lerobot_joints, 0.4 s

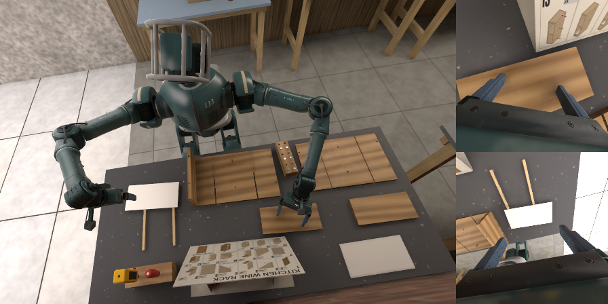R joints 122 49 -105 81 -64 115 34, 446 -319 309, -23 -1 -97, -1 -100 2, 108. L joints 99 62 -124 91 -80 35 -10, 549 332 31, 42 -27 -87, -55 -84 0, 103. Torso joints 351. Base. Camera 763 111 1105, -49 -1 -87, 13 99 -8
{"right_j1.pos": 122.2, "right_j2.pos": 48.9, "right_j3.pos": -105.2, "right_j4.pos": 80.6, "right_j5.pos": -63.9, "right_j6.pos": 114.7, "right_j7.pos": 34.0, "right_grip.pos": 98, "left_j1.pos": 98.8, "left_j2.pos": 61.6, "left_j3.pos": -123.5, "left_j4.pos": 90.6, "left_j5.pos": -80.1, "left_j6.pos": 34.6, "left_j7.pos": -10.2, "left_grip.pos": 94, "t1.pos": 350.7, "forward.pos": 0.0, "left.pos": 0.0, "turn_left.pos": 0.0}

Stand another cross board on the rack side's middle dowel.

{"right_j1.pos": 122.1, "right_j2.pos": 48.6, "right_j3.pos": -105.2, "right_j4.pos": 80.1, "right_j5.pos": -64.0, "right_j6.pos": 114.8, "right_j7.pos": 33.8, "right_grip.pos": 98, "left_j1.pos": 96.9, "left_j2.pos": 55.8, "left_j3.pos": -122.0, "left_j4.pos": 98.2, "left_j5.pos": -95.8, "left_j6.pos": 37.0, "left_j7.pos": 11.9, "left_grip.pos": 94, "t1.pos": 350.0, "forward.pos": -0.1, "left.pos": -0.1, "turn_left.pos": 0.0}
